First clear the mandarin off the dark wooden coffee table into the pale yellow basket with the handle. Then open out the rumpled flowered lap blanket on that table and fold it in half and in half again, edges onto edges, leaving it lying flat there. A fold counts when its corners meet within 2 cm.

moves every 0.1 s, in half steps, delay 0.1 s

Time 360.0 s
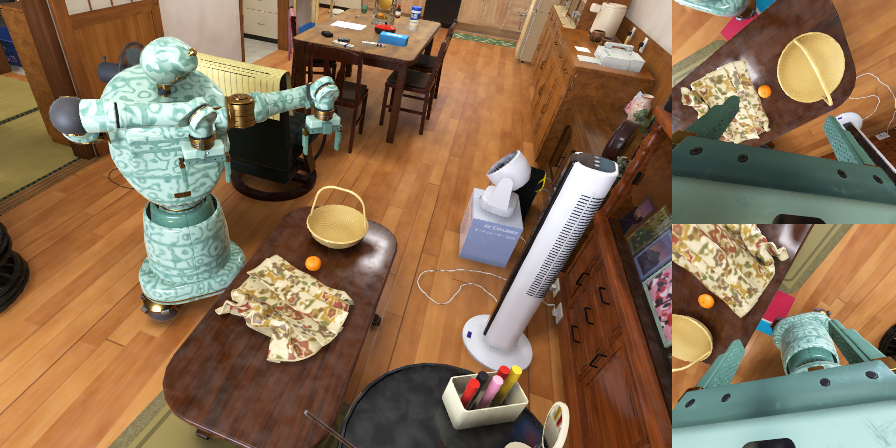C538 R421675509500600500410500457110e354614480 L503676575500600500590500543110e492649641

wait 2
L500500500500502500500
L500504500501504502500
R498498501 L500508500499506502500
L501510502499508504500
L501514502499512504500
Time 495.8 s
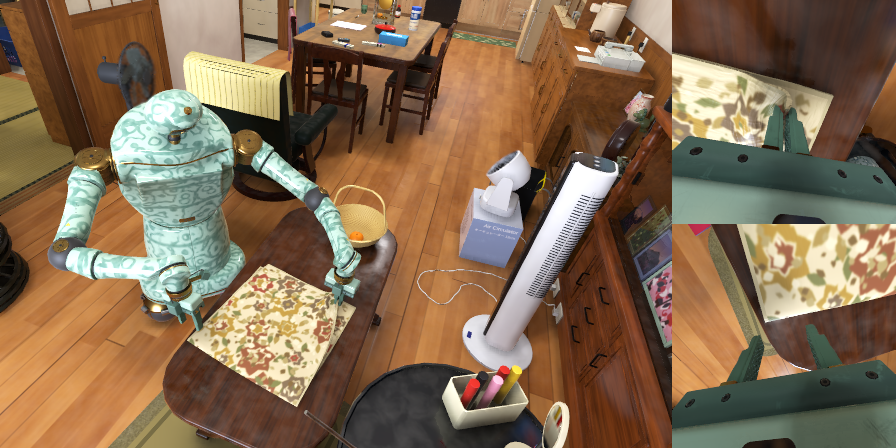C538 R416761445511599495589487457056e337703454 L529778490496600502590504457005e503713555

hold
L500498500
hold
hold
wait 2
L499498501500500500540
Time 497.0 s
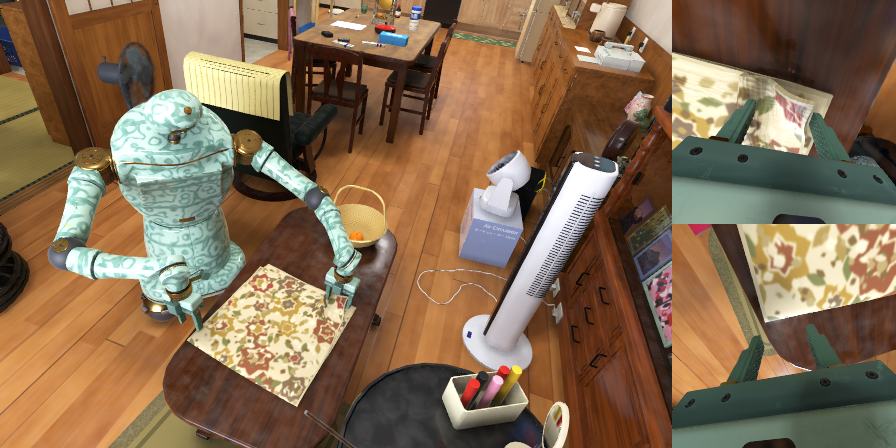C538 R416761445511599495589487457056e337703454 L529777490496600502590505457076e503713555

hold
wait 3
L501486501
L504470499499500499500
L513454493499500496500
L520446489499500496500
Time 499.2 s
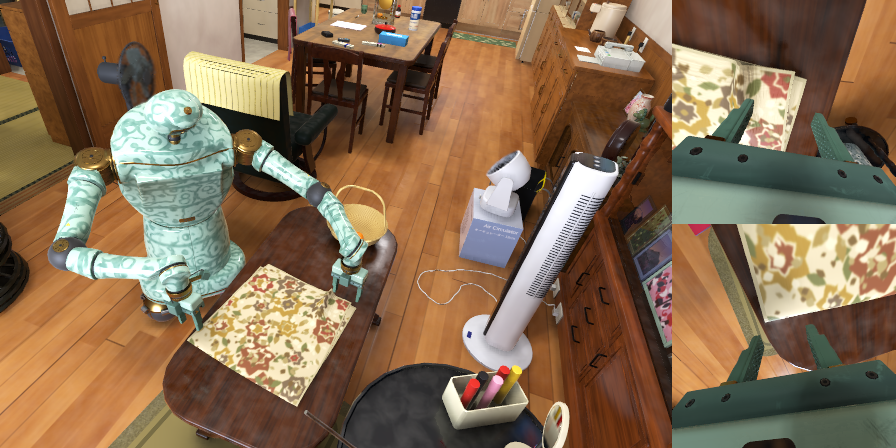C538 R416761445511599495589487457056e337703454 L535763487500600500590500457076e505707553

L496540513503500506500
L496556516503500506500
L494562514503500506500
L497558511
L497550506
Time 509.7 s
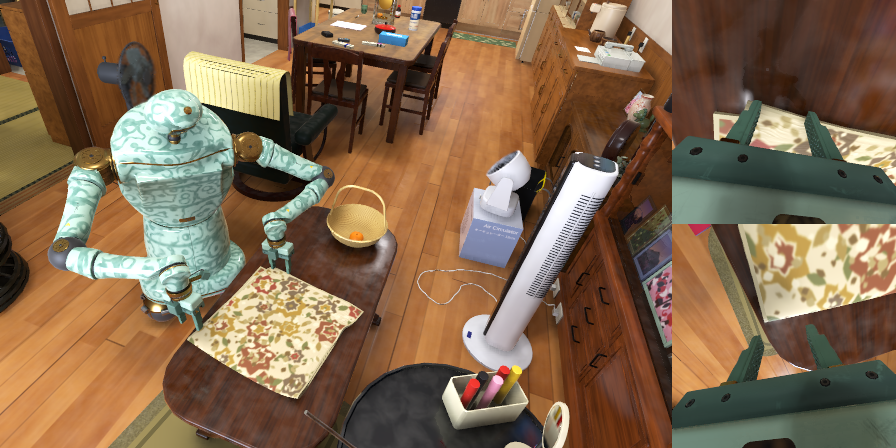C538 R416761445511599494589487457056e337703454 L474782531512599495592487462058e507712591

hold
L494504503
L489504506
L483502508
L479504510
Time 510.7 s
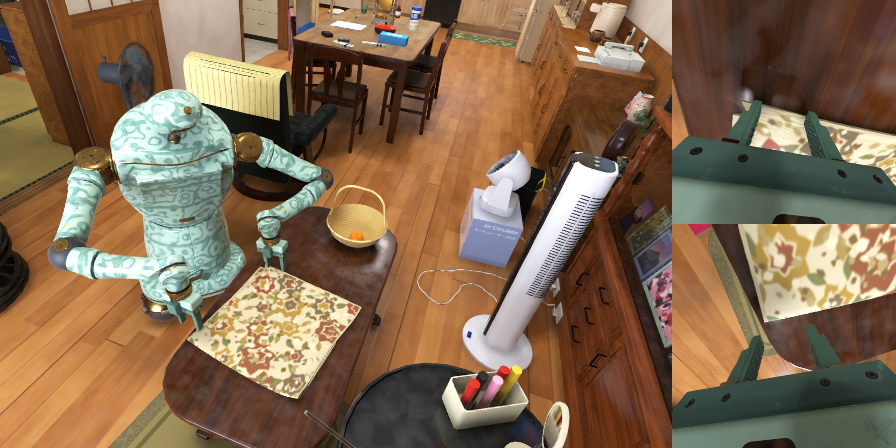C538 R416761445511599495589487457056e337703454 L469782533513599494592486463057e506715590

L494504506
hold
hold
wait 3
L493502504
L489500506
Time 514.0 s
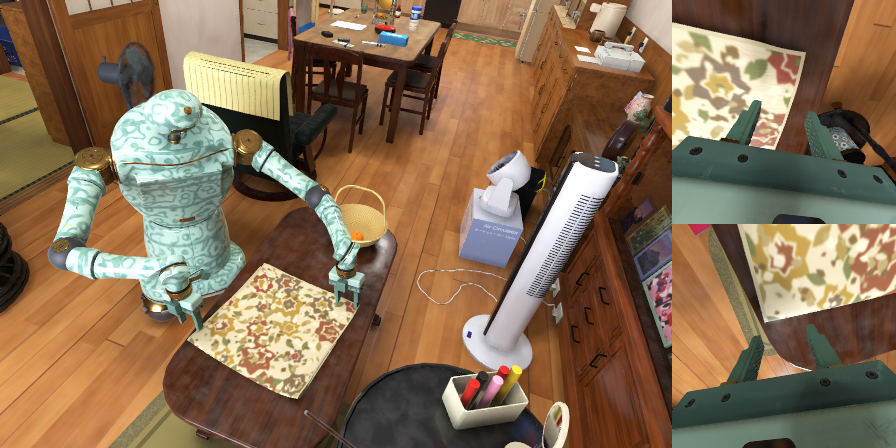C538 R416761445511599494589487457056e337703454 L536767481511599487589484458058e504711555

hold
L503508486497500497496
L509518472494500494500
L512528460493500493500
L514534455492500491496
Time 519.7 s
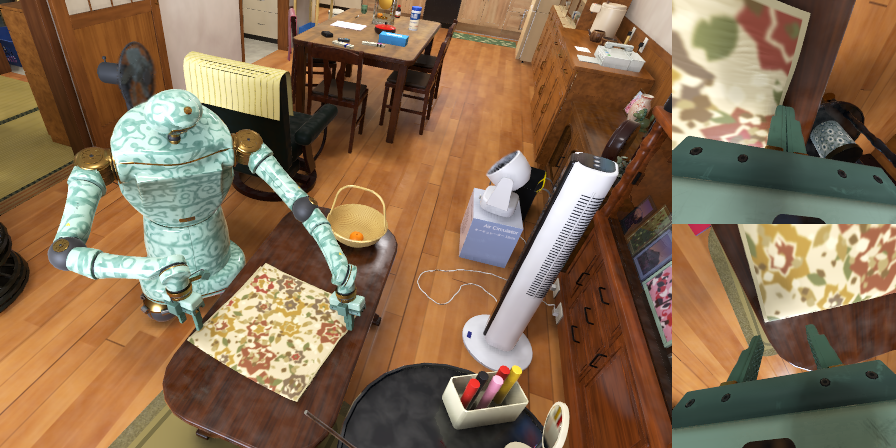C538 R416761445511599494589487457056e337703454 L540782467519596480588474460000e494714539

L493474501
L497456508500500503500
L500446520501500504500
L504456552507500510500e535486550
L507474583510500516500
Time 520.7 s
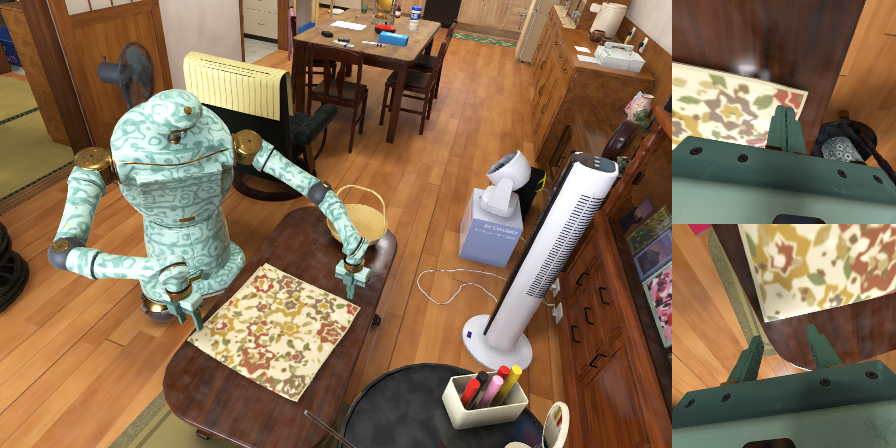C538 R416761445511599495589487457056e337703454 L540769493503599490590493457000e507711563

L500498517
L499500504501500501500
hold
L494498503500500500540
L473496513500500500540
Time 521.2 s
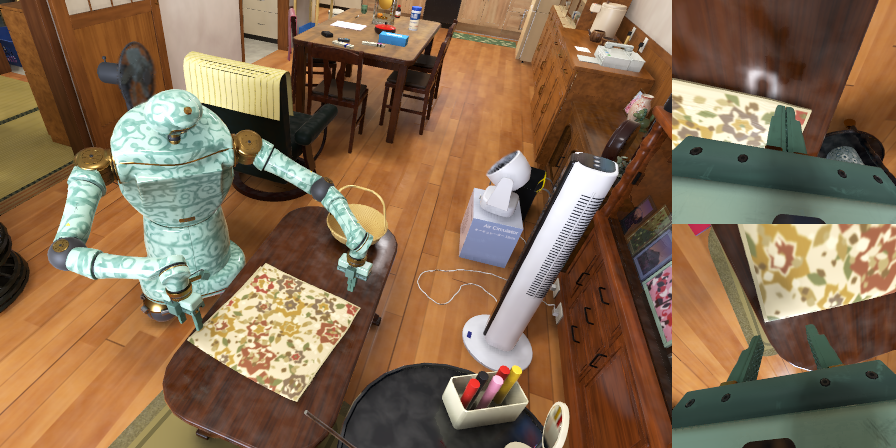C538 R416761445511599495589487457056e337703454 L540769499498600493590499457000e508710567

L446496525503498500540
L422494538503496500500
L409492545503496500500
L405492546503496500500
L401492547504498499500
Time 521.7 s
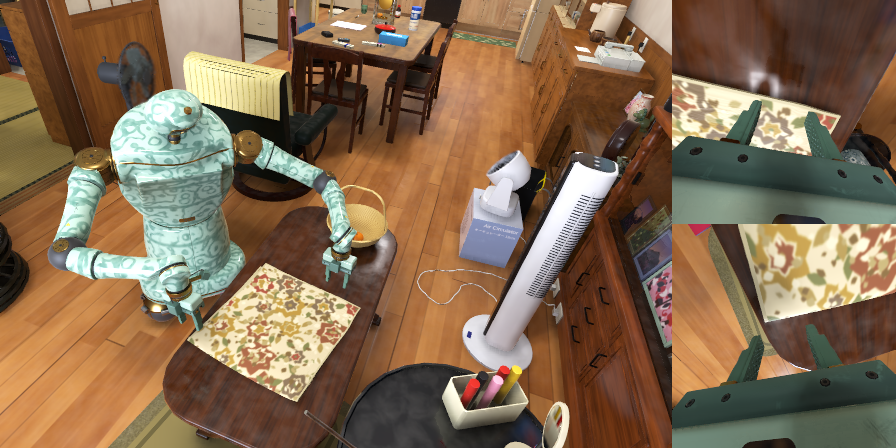C538 R416761445511599495589487457056e337703454 L524768506499600495591499459058e510709579

L401492547506498500500
L402492546504496501500
L402494546503496500500
L402496546503496500500
L406508545501498496500
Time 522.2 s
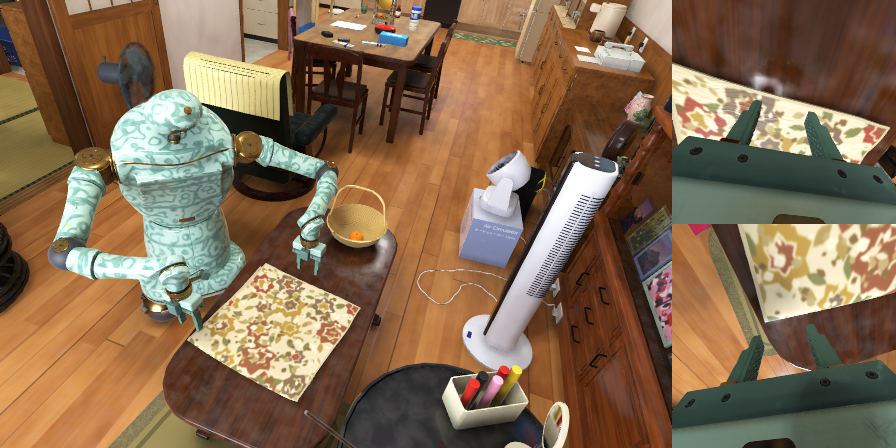C538 R416761445511599495589487457056e337703454 L497766518501600498592499461058e511705589

L411520543497500491500
L412530545494500489500
L418536542496498487500
L435542534496500490500
L455544522496500493500
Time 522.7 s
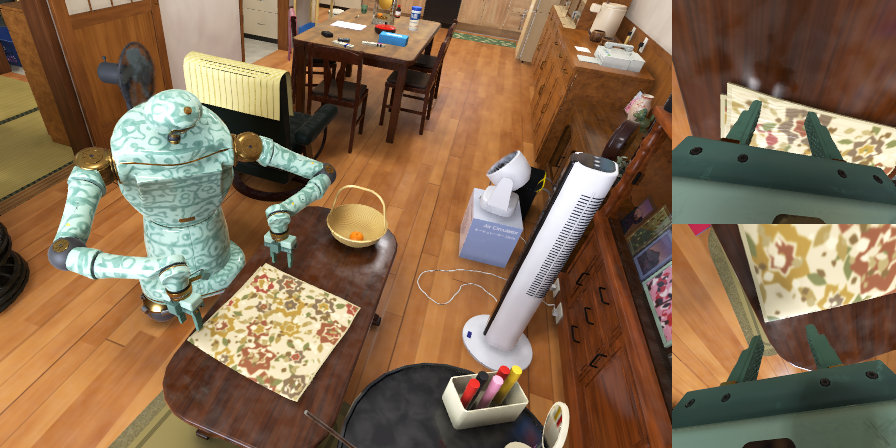C538 R416761445511599495589487457056e337703454 L473773530510599496592490463058e508711591

L477540514
L493532504
L499520501
L499508501
L496504504
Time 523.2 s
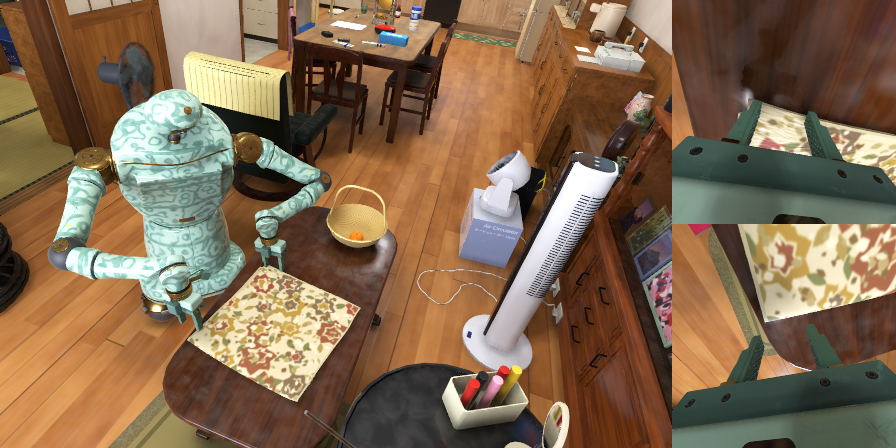C538 R416761445511599494589487457056e337703454 L467782533513599494592486463057e505718591

L491504506
L487502507
L484498507
L489488506
L493478501503500500500
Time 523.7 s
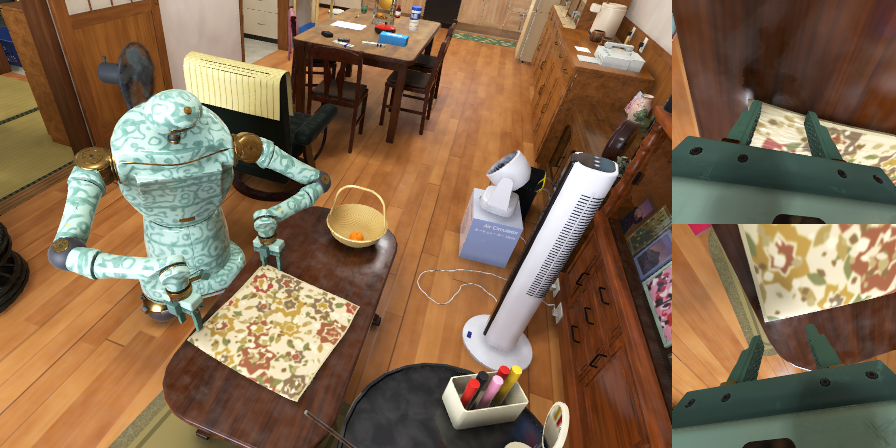C538 R416761445511599495589487457056e337703454 L465782534513599494592486463057e504719591

L494460497508500503500
L490448490515502510500
L479452479520504517500
L468460467521506521500
L463468466518506521500
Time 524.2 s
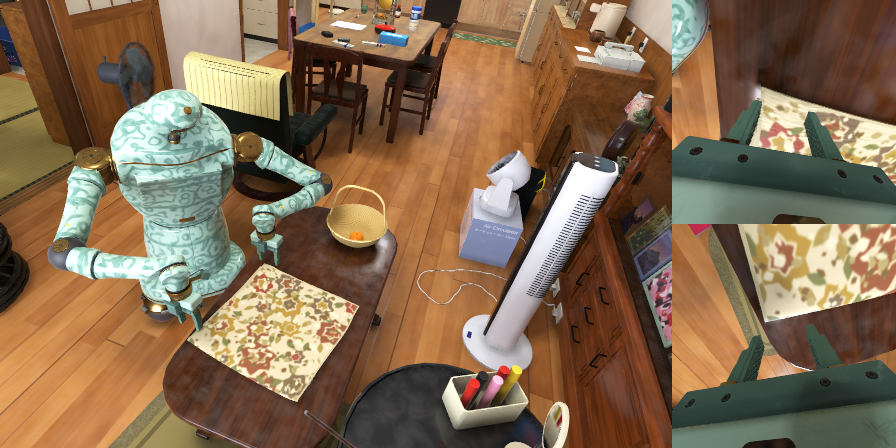C538 R416761445511599494589487457056e337703454 L462772531505600504592497461058e506717583

L468474470515506518500
L482486484510504513500
L494496494
L500498500500500500500
hold
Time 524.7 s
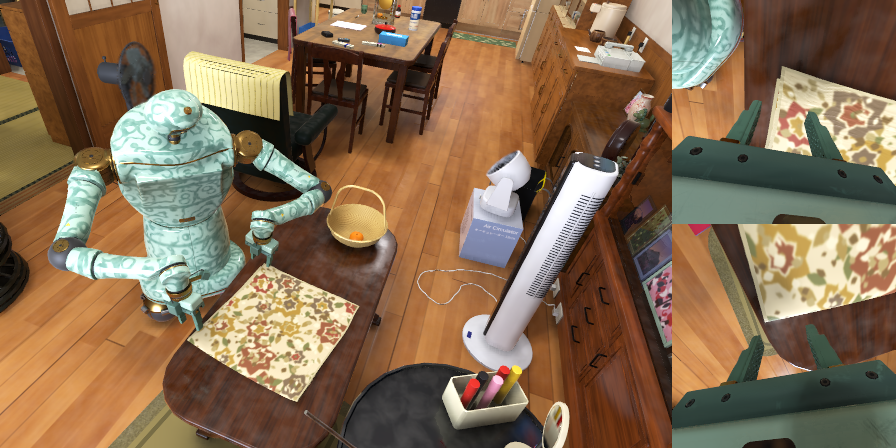C538 R416761445511599494589487457056e337703454 L456767525492598516590514458058e505717572

hold
R501522507
R503548514500502500500
R503568517500506500500
R503574517500506500500
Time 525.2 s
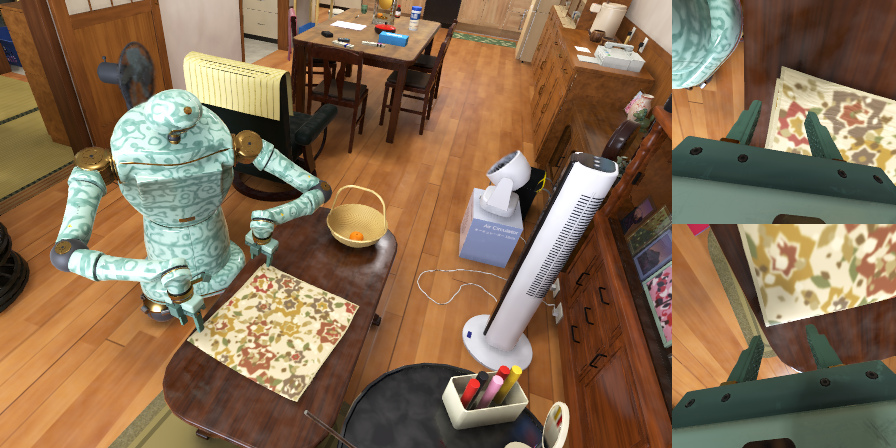C538 R416766447511599495589488456056e337706456 L456767525492599516590513458058e505717572

R503570514500504500500
R500558508
R500538503
R500522500
R500510500
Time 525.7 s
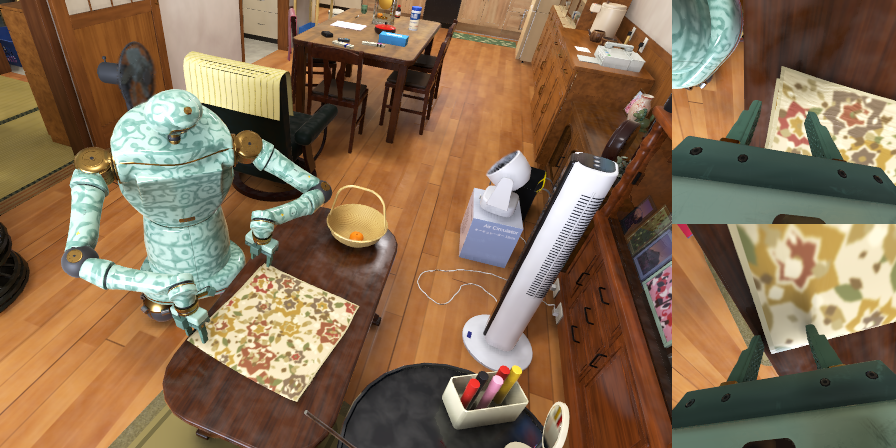C538 R417783449511599494588488453056e339715460 L456767525493599515590513458058e505717572

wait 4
R499506501
R499508501
R499510501
hold
hold
R499508501500500500460
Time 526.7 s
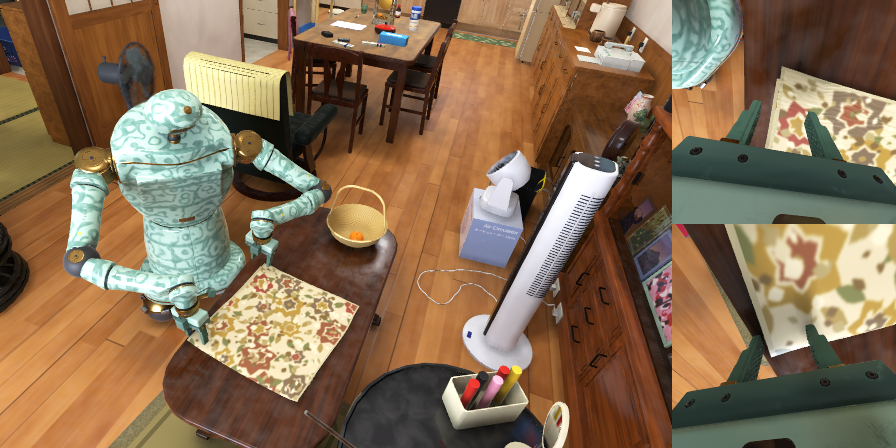C538 R417784449511599494588488453056e339716460 L456767525493599515590513458058e505717572

R499506501499500499460
R499504501499500499460
R497504500500500500490
R500508497500500500490
R500506497500500500490 L500500500
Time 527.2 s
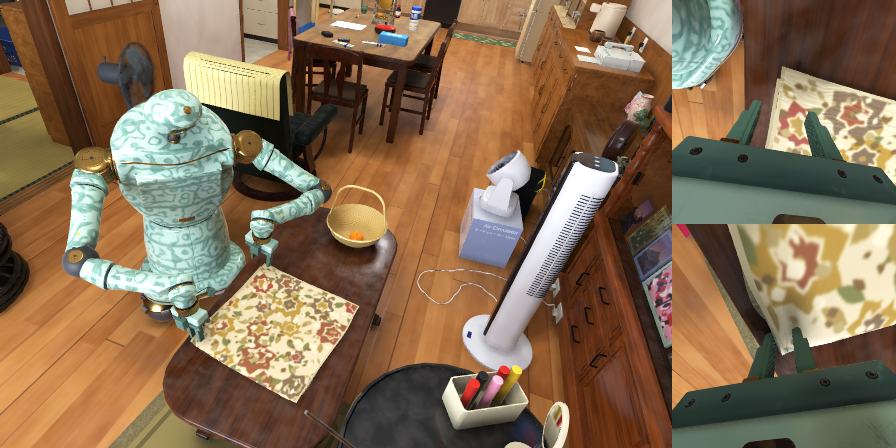C538 R416784450511599494588488453022e339716460 L456767525493599515590513458058e505717572

R500508497500500500490
hold
R500508497499502501500
hold
hold
hold
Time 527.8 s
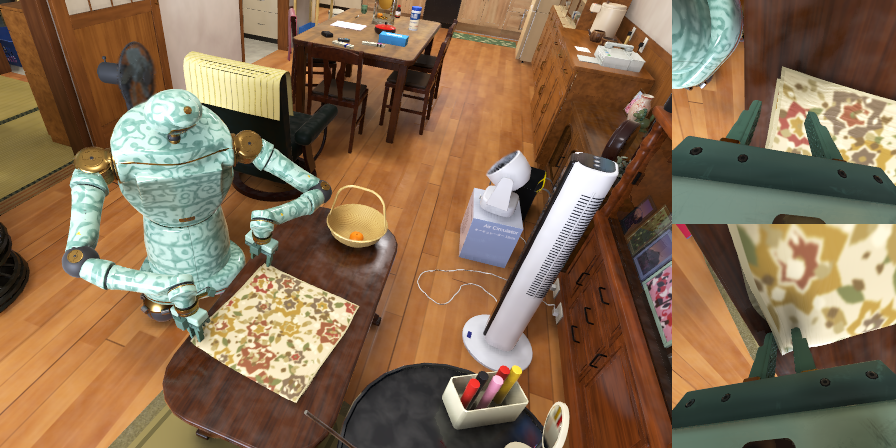C538 R417783450511599495588488453021e339716460 L456767525493599515590513458058e505717572

R500506497
R500502497
R500498497
R501496499500500500491
R501494499500500500491
R500492500499500499492
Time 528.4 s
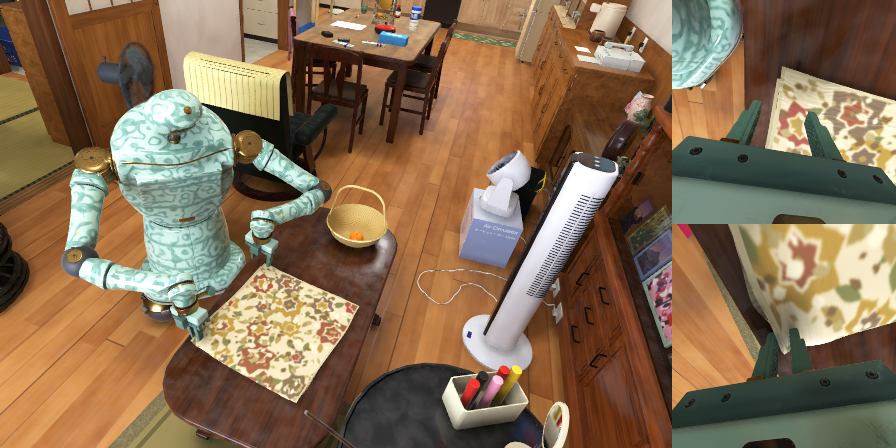C538 R417782449511599495588488453014e339715460 L456767525493599515590513458058e505717572

R499496501499500501494
R499496501499500501494
R496500501501500501495
R496502501
hold
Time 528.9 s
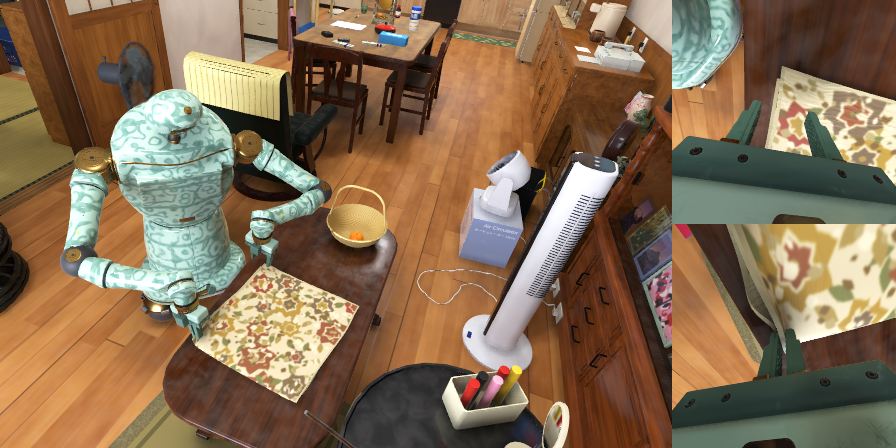C538 R417780449512599494588487453007e339714459 L456767525493599515590513458058e505717572

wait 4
R496506501
hold
hold
R496504499
R493504496
R492506491
R490506487
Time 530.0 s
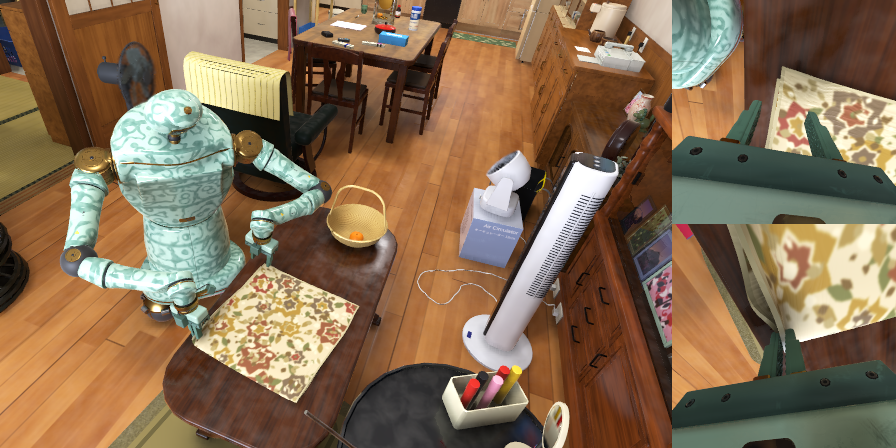C538 R417780449512599494588487454006e338714459 L456767525492599515590513458058e505717572

R489506486
R489506486
R492506489
R492506491
R492504494499502501490
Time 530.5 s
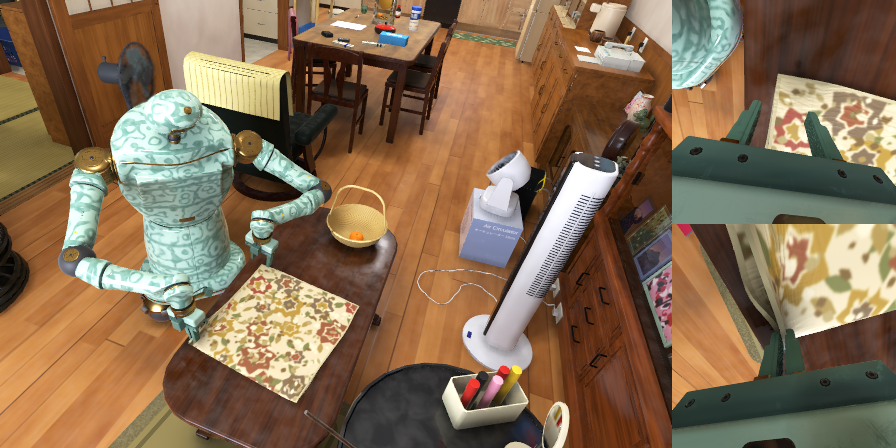C538 R416780446512599495588487454006e338714459 L456767525493599515590513458058e505717572

R494504497
hold
hold
R496504499
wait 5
L499508501494500494500
L500516503489498489500
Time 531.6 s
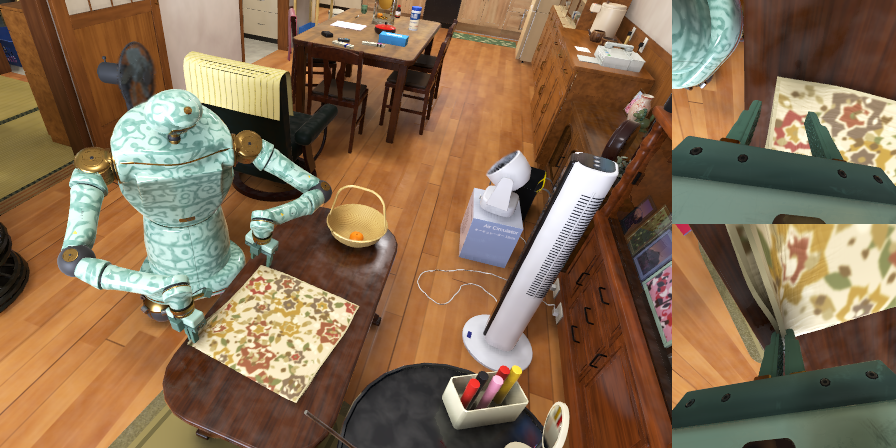C538 R415780445512599494587487453005e337714459 L456767525493599515590513458058e505717572

L500524506482496484500
L500530506477496480500
L499536507480496480500
L499540504483496483500
L499542504487498490500
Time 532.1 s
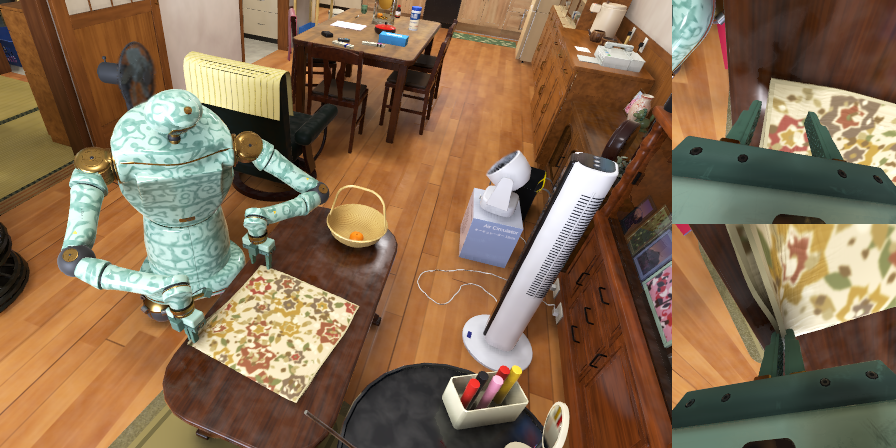C538 R415780445512599494587487453005e337714459 L456774526508600500591493460058e503722577

L497540503493500496500
L499532501
L500520500
L500510500
hold
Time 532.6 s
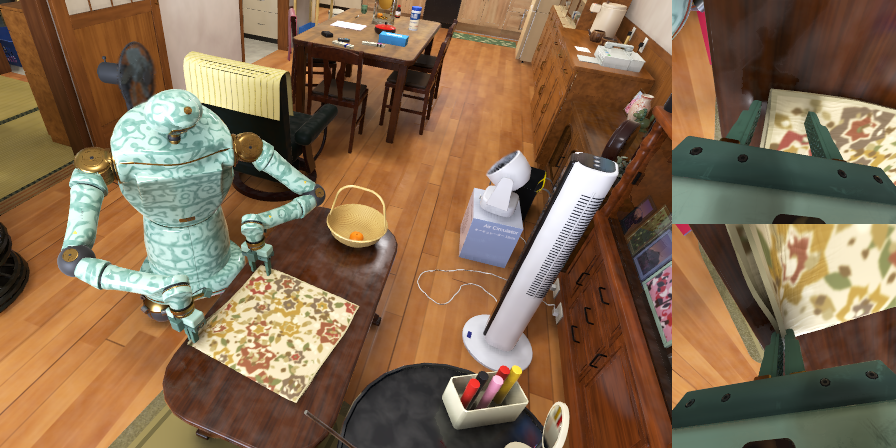C538 R415780445512599494587487453005e337714459 L456784527513599494591486461058e500727581

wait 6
L500506500
L500510500
hold
hold
R496504499500500503500
hold
L500510500499500499460
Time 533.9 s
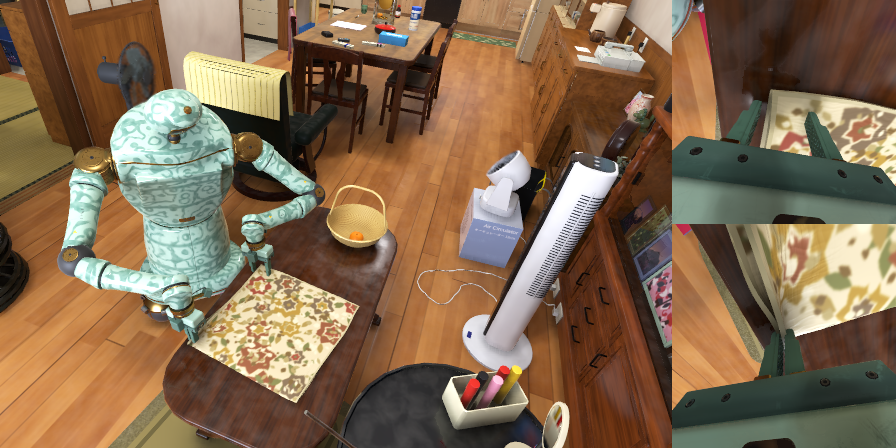C538 R415780445512599494587487453005e337714459 L456784527512599495591487461057e500727581

L500508500499500499460
L503506500500500497460
L501504501500500497490
L504506499499498499490
L504506499499498499490
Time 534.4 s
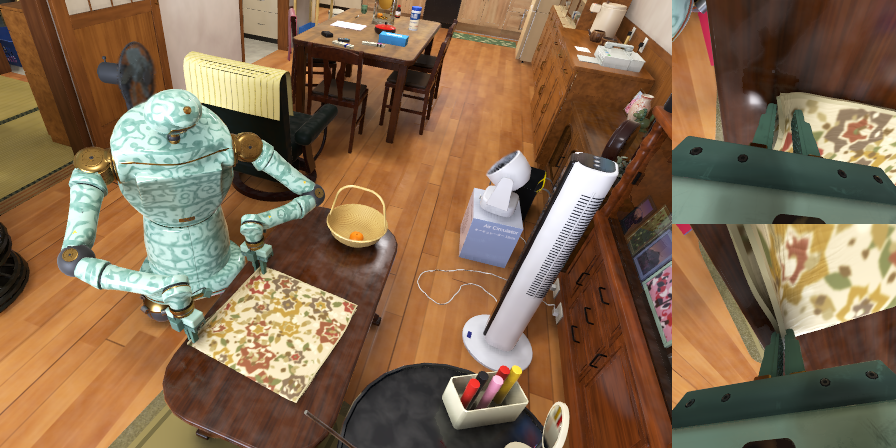C538 R415780445512599494587487453005e337714459 L455784527513599495591486461021e499727580

L504506499500500500491
L507508499500500500491
L507508499501500499492
L507508499501500499492
L507508499500500500492
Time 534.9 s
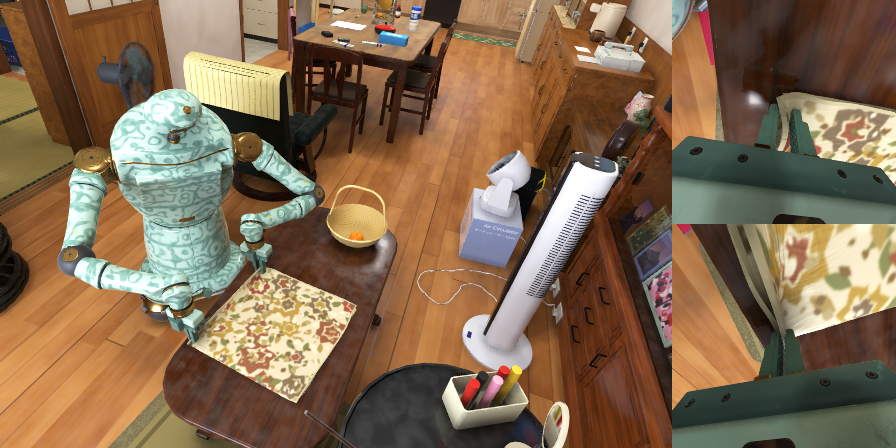C538 R415780445512599494587487453005e337714459 L455783527513599495591486461015e499727580

L504510499500500500493
hold
hold
hold
L507506499
L507502499
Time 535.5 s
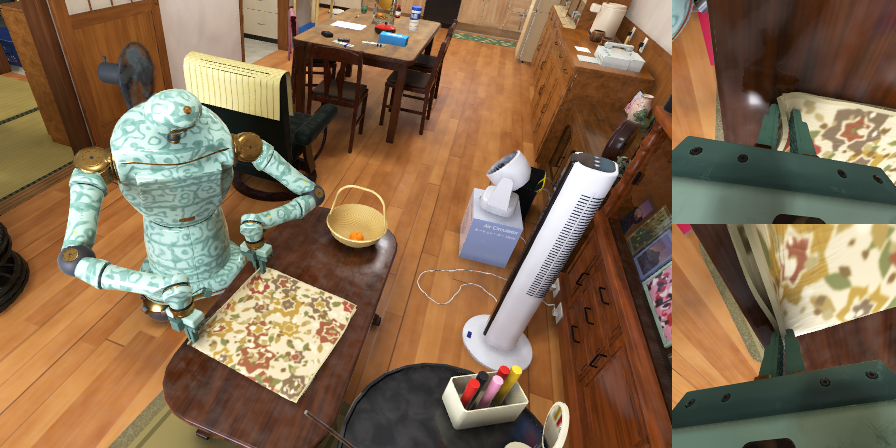C538 R415780445512599494587487453005e337714459 L455783527513599495591486461015e499727580

L504498499499498499493
L504494499499498499495
L501492501
L500490503
L499490501
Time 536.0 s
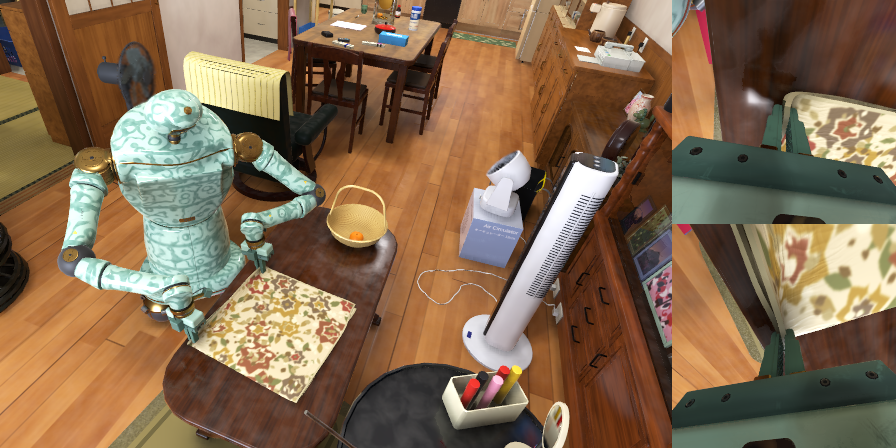C538 R415780445512599494587487453005e337714459 L456782527513599494591485462007e500726580

L500492500
L500494500501500501490
hold
hold
hold
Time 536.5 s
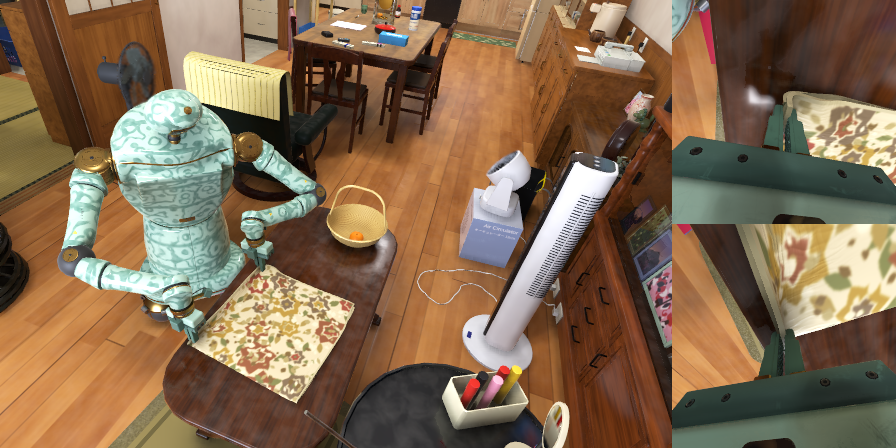C538 R415780445512599494587487453005e337714459 L456780527512599494591486461005e500726580

hold
hold
hold
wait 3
R498492516500504503500 L513486510503506503500
R500476534501510504500 L528472520506512506500
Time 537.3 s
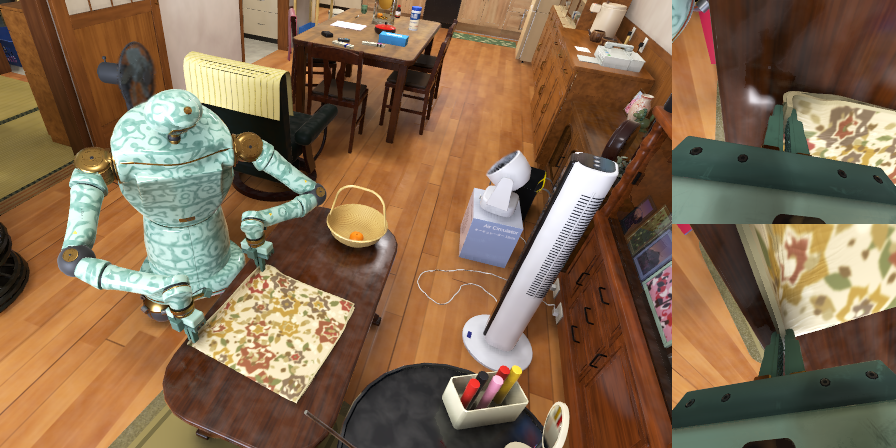C538 R415780445512599494587487453005e337714459 L456780527512599494591486461005e500726580

R501460552503514506500 L541458527508516509500
R502450565506516506500 L549448533511520511500
R502446571506518506500 L554444534513522513500
R504446572506518509500 L555442536513524513500
R504444572506518509500 L555442536513524513500
